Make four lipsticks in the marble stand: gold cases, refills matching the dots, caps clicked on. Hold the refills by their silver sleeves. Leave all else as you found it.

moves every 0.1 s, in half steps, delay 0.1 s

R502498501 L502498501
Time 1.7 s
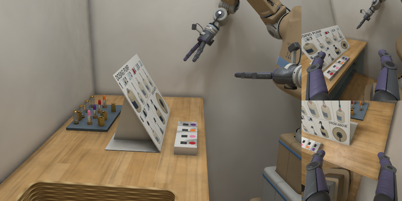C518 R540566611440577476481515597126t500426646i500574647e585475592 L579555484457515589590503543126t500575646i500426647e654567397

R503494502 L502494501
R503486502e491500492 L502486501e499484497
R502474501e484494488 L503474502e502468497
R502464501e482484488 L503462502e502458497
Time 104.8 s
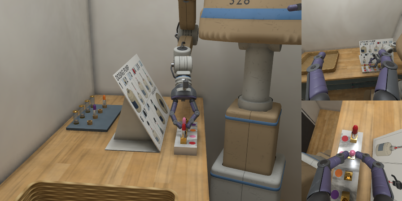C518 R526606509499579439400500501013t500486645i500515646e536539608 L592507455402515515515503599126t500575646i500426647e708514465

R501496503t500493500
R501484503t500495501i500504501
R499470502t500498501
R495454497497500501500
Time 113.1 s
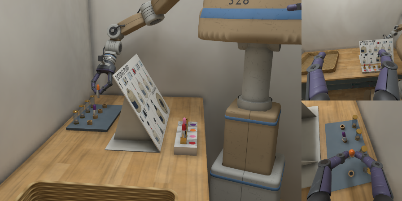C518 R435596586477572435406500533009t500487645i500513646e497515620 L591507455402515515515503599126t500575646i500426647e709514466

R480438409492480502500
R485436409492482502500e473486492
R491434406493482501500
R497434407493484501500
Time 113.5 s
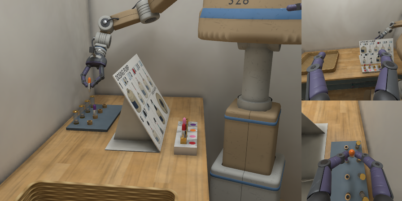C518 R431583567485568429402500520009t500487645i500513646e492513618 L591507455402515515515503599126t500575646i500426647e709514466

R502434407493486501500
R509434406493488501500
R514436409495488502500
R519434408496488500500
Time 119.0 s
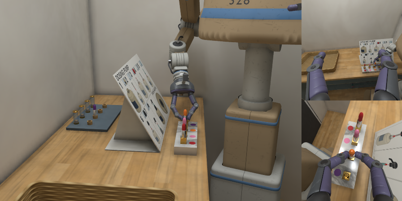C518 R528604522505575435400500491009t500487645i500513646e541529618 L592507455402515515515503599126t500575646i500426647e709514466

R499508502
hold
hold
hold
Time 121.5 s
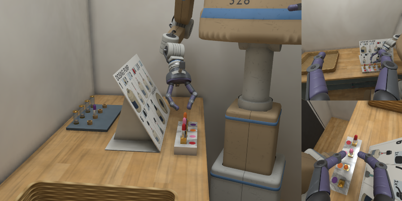C518 R524589513512570429401500483027t500478646i500522646e530531618 L592507455402515515515503599126t500575646i500426647e709514466

R445424435482480495500
R440420448483484493500
R433420467487488495500
R428418481490490497500
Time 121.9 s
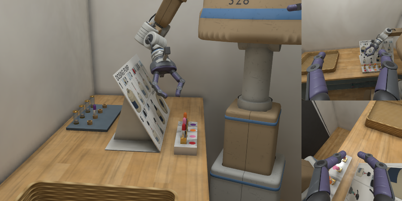C518 R513573499524560424404500470027t500478646i500522646e503532609 L591507455402515515515503599126t500575646i500426647e709514466

R422418496494494499500
R419424505497498498500
R415428517498502499500
R413434525500506500500
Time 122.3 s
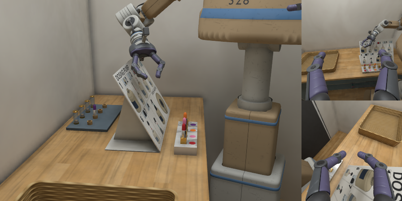C518 R495556499527557423406500467027t500478646i500522646e485520607 L591507455402515515515503599126t500575646i500426647e709514466

R411444533503510502500
R406452541505512503500
R407466547508514502500
R409480552510518503500
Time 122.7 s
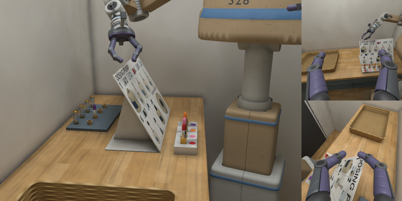C518 R476545506521560423404500473027t500478646i500522646e481510610 L591507455402515515515503599126t500575646i500426647e709514466

R410496559510520503500
R411514565510522503500
R418534564510522503500
R424550565508522502500
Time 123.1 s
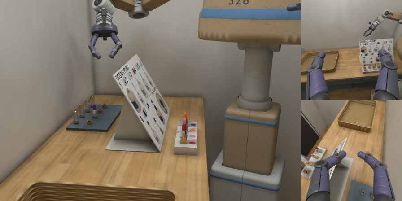C518 R456546518510565425401500487027t500478646i500522646e482507613 L591507455402515515515503599126t500575646i500426647e709514466

R436562565508522502500
R444572567508522502500
R454578570507520499500
R464580572507520499500
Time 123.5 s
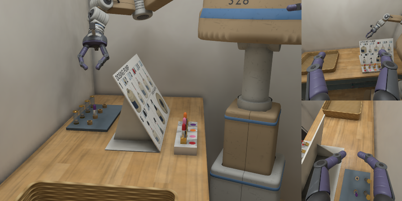C518 R442559531499568427400500502027t500478646i500522646e485509615 L591507455402515515515503599126t500575646i500426647e709514466

R472580574509520500500e526510515
R481578574509520500500
R488576578511518501500
R494572581512518500500
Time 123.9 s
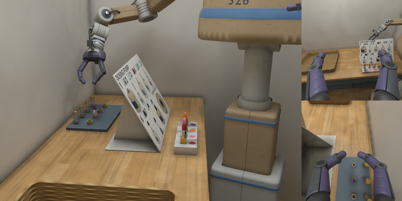C518 R436577547490572432401501516027t500478646i500522646e490512618 L591507455402515515515503599126t500575646i500426647e709514466

R498570577512516500500
R502570570510514499500
R503562552508510498500
R503552536507508499500
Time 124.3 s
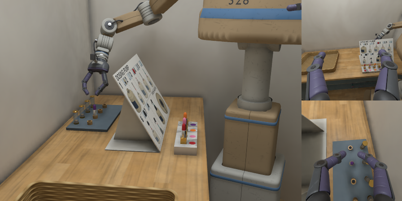C518 R435592562484577438403500526027t500478646i500522646e495515619 L591507455402515515515503599126t500575646i500426647e709514466

R503538520
R502524508
hold
hold
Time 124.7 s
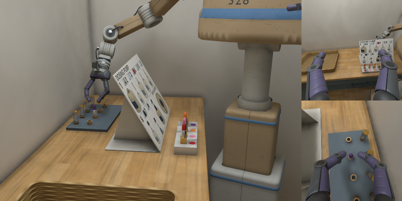C518 R436600566482578441404500529027t500478646i500522646e495518617 L591507455402515515515503599126t500575646i500426647e709514466

hold
R502498501
hold
R504506500
R504514500
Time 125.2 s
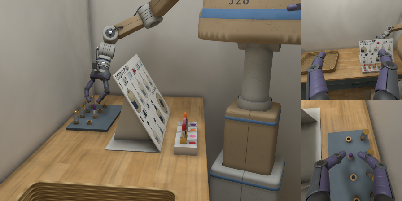C518 R436600566482579441404500529027t500478646i500522646e495518617 L591507455402515515515503599126t500575646i500426647e709514466

R504526500
R504536500
R504534500
R502528501
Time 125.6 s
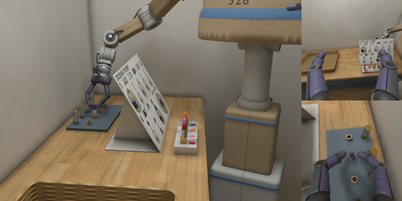C518 R436606566482579441404500529027t500478646i500522646e494520614 L591507455402515515515503599126t500575646i500426647e709514466

R501520503
R502512501
hold
hold
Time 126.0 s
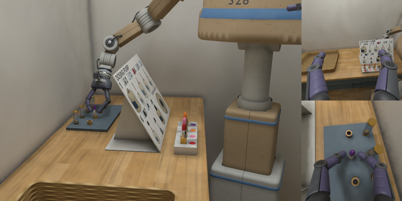C518 R436611566482579441404500529027t500478646i500522646e493523611 L591507455402515515515503599126t500575646i500426647e709514466

hold
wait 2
R504496500
R506496501
hold
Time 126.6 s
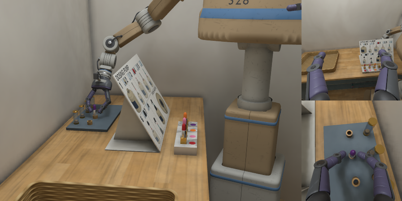C518 R437612566482579441404500529027t500478646i500522646e493523612 L591507455402515515515503599126t500575646i500426647e709514466

hold
R502498501
Rt500505500i500495500
R499500502
R497502501
Rt500505500i500495500
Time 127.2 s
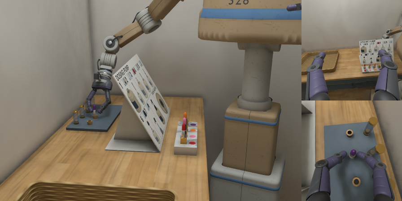C518 R437612566482579441404500529021t500482646i500519647e493523612 L591507455402515515515503599126t500575646i500426647e709514466

Rt500504500i500495500
Rt500504500i500495500
Rt500501500i500499500
Rt500509496i500487494
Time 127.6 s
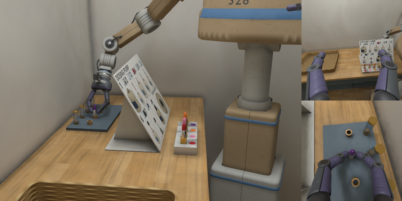C518 R436612566482579441404500529013t500486646i500515647e493523611 L591507455402515515515503599126t500575646i500426647e709514466

R502496501t500517492i500474487
R502486501t500523488i500467481
R502474501
R503462499
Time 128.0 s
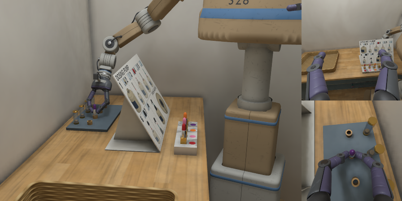C518 R436611566482579441404500529009t500487645i500513646e493523611 L591507455402515515515503599126t500575646i500426647e709514466

R503452495
R503434479496494500500
R501418462493488501500
R500410443487484502500e489470512
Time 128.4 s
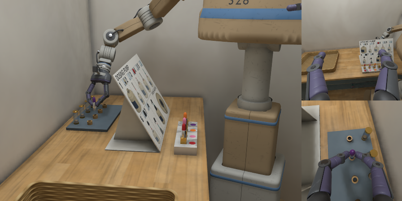C518 R436602564483578440404500527009t500488645i500513646e495519616 L591507455402515515515503599126t500575646i500426647e709514466

R503408433485482503500e483472506
R507408430485480503500
R512408433483480502500
R519408437483482502500
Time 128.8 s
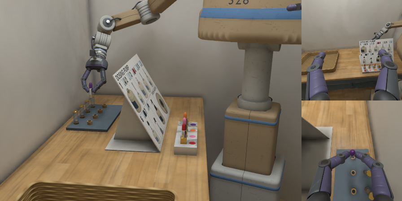C518 R437583551489572432401500515009t500488645i500513646e492513618 L591507455402515515515503599126t500575646i500426647e709514466

R525406443483482502500
R532404447482482499500
R541404452482484499500
R552408456482484499500
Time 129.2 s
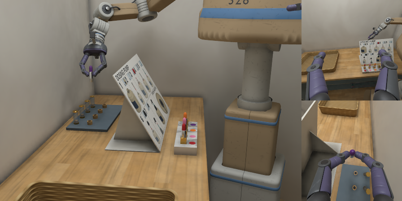C518 R441563538498564423400500502009t500488645i500513646e490511618 L591507455402515515515503599126t500575646i500426647e709514466

R562414459482482499500
R575428464480482498500
R588440466480482498500e526514510
R599460471483480497500
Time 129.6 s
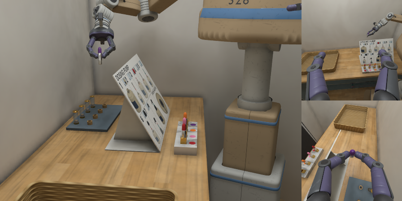C518 R454546528508554416400500490009t500488645i500513646e492512619 L591507455402515515515503599126t500575646i500426647e709514466

R606480474486480497500
R609502476489480496500
R608520475492482498500
R603538475497482498500
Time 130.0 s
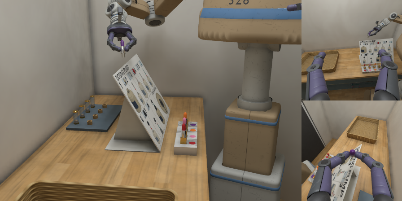C518 R476541522520545413403500477009t500488645i500513646e500517620 L591507455402515515515503599126t500575646i500426647e709514466

R594552475500482500500
R586566477506484501500
R577576481510488503500
R571584492515492506500
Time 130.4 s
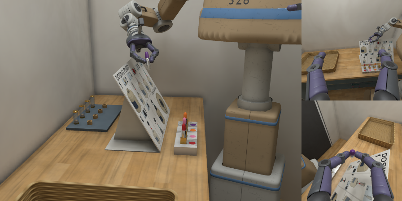C518 R496552517531545416406500466009t500488645i500513646e507524619 L591507455402515515515503599126t500575646i500426647e709514466

R566588500518494508500
R565588516523498508500
R563586531525502509500
R561580546526506510500
